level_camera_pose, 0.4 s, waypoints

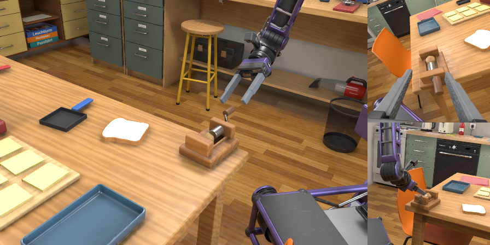R 152 397 807, -52 47 -71, -64 35 69, 64. Camera 1258, 2 51 86, 100 -5 0
R538599452448547429436535569064

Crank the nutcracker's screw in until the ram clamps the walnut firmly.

R548606465442535426442546567064
